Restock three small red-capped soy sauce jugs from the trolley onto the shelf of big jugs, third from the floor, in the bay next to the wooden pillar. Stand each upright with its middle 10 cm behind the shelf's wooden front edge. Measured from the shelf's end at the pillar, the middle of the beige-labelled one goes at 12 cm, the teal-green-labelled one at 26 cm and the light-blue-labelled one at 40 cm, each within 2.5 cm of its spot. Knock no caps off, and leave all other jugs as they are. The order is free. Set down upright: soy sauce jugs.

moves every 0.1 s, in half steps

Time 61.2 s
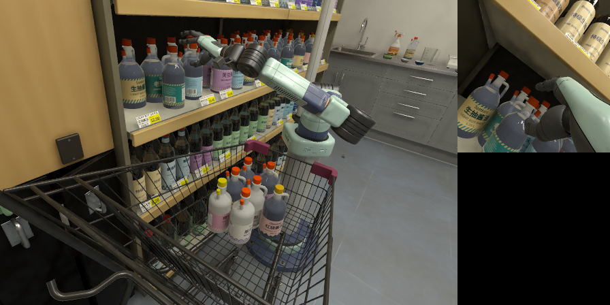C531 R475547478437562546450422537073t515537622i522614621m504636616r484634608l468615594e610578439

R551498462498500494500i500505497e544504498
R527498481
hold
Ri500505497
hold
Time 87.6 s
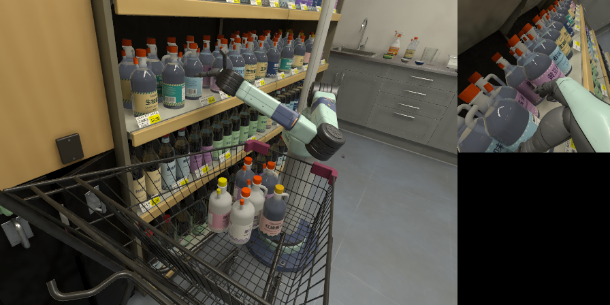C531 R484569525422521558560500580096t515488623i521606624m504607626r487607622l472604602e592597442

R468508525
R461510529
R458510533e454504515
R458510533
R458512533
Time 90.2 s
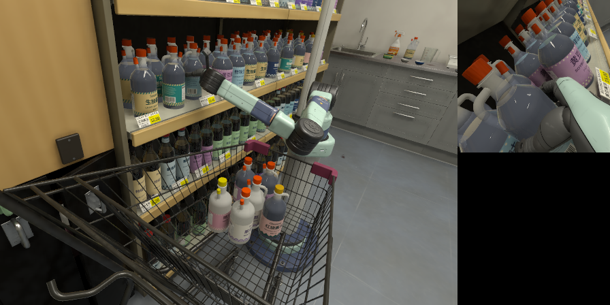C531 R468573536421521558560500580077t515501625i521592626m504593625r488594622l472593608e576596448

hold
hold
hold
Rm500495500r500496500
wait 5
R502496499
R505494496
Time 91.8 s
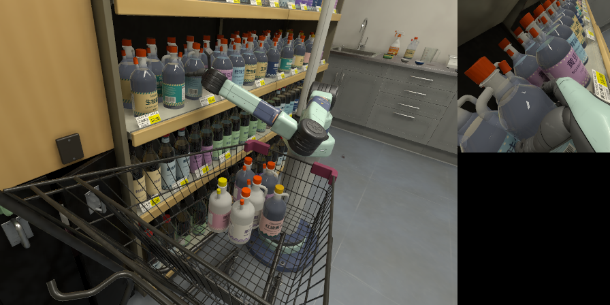C531 R470572534421521558560500580076t515502625i520593626m504594626r487595622l472593608e578597447

R519500481
R519500481
R517502482
R517504482
R512506486t500526499m499493499r500495500
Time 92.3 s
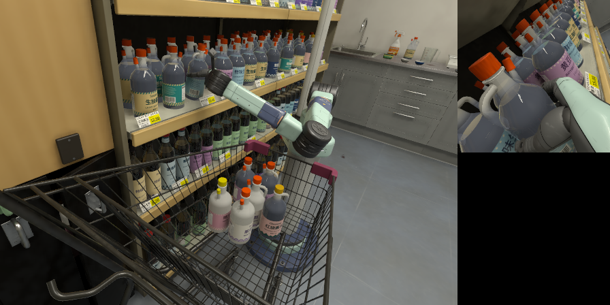C531 R474572531421520558560500580076t516502625i521593626m505594626r488594622l472593608e582597446

R510508491
R504508494
hold
hold
R501510496t497519500i500489501m499495500
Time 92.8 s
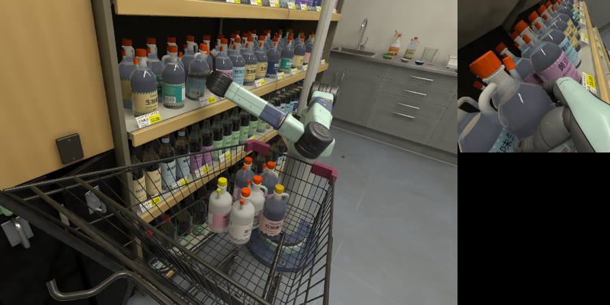C531 R475572530421520558560500580076t518502625i521593626m505594626r488593622l472593608e583598445

R501512496497502499500t499507500i500496500m500498500r500499500
Rt500499500i500501500m500501500r500501500l500501500
R501510497t499497500i499503500m500503500r500504500l500503499
R502508499497500499500t498497501i499504501m500505500r500505500l500505498
Rt496491499i499506500m499512500r500509500l500510495
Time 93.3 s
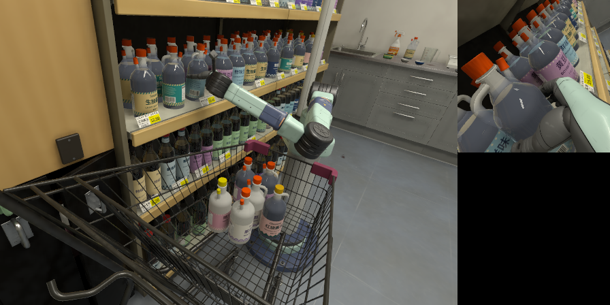C531 R475573529422521559560500580086t519496625i521598626m505597626r488597622l472596607e583598445

Rt496491497i500508498m499510499
Rt498494498m499505499r500507500l500506497
hold
hold
hold
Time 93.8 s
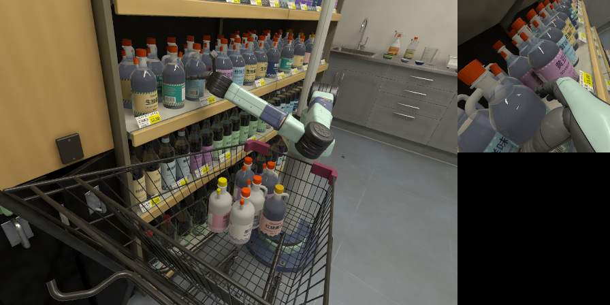C531 R475574529422522559560500580096t516488623i521605624m504606625r488607622l472605602e583598445

Rt499500500
R503498497
R508498493
R518494486
R527492481
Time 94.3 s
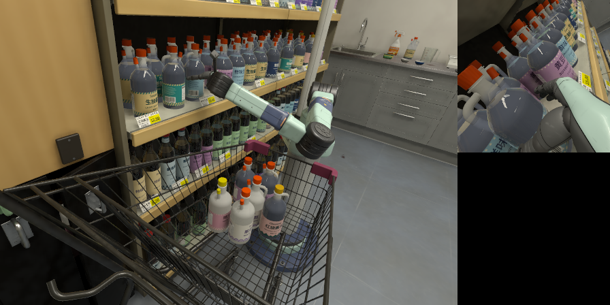C531 R476573528422522559560500580096t515488623i521606624m504606625r488607622l472605602e585598445

R534490474
R541488470
R553486462
R565482454e563510486
R578478443
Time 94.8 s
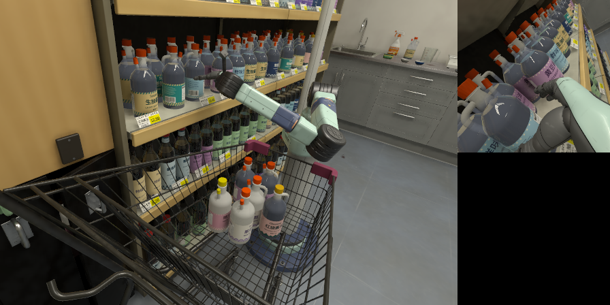C531 R485571522422521558560500580096t515488623i521606624m504606625r488607622l472605602e594598442

R587476436
R592476432
R592476434
R580478442
R563482454
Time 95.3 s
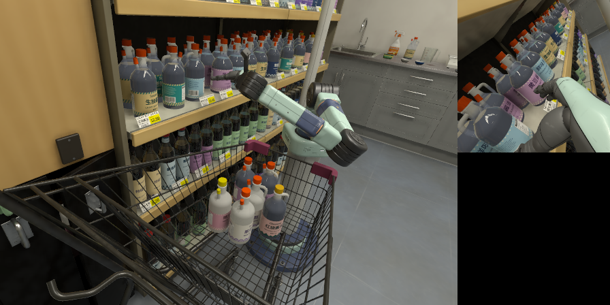C531 R503566508422521558560500580096t515488623i521606624m504606625r488607622l472605602e612600440

R539490473
hold
R507498496
hold
hold
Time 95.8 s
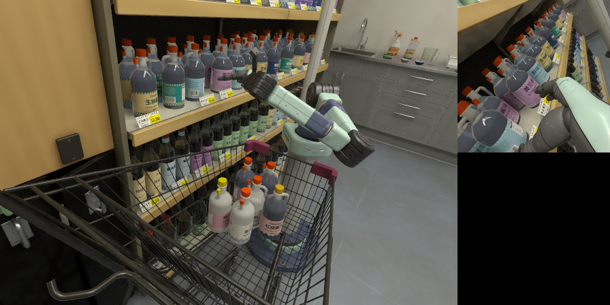C531 R508564505422522559560500580096t515488623i521606624m504606625r488607622l472605602e617600440

hold
hold
hold
hold
hold
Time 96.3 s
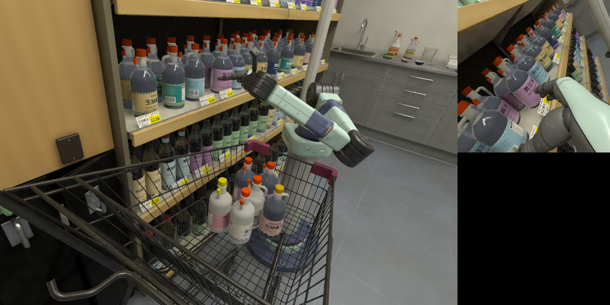C531 R508564505422522559560500580096t515488623i521606624m504606625r488607622l472605602e616600440

hold
hold
hold
hold
hold
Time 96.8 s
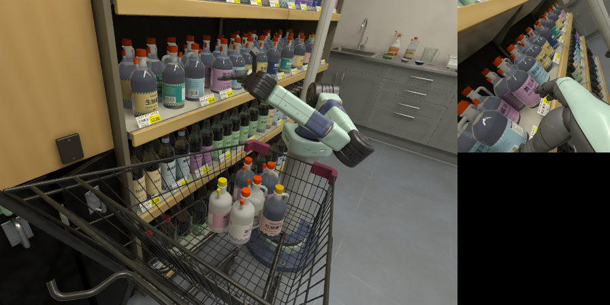C531 R508564505422522559560500580096t515488623i521606624m504606625r488607622l472605602e616600440

done
